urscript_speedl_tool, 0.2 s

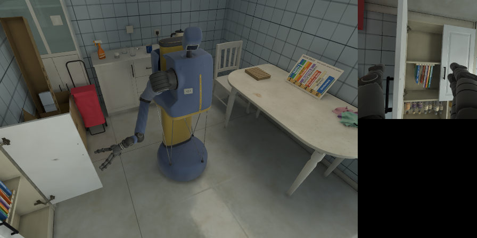R -609 1216 942, -82 25 -51, 53 0 -85, 152, tips 0 -92 177, 15 91 178, -15 91 178. Base. Camera 1754, 1 64 77, 100 -1 0

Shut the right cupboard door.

speedl(in_tool([-0.030, -0.161, 0.115, 0.00, 0.00, 0.00]), a=5)
rq_move(0)
set_thumb([0.000, 0.000, 0.000])
set_index([0.000, 0.000, 0.000])
set_middle([0.000, 0.000, 0.000])
set_base([0.000, 0.000, 0.00])
